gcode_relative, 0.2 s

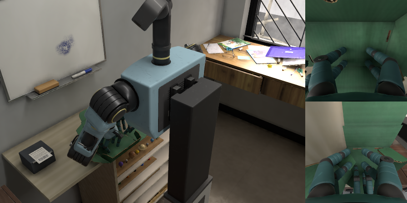R 377 -103 891, 0 33 -94, -100 0 0, 24, tips 19 -20 131, 19 20 131, -19 20 131, -19 -18 130. L 360 19 869, 4 0 -100, 0 100 0, 44, tips 19 30 131, 19 -30 131, -19 -30 131, -19 31 132. Base. Camera -526 713 1865, 55 -63 -55, -76 -65 0

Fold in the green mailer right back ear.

T1 G91 G1 X-0.8 Y0.6 Z-0.8 A0.0 B0.0 C0.0 S24.0
T2 G91 G1 X0.2 Y0.4 Z-0.1 A0.0 B0.0 C0.0 S47.6
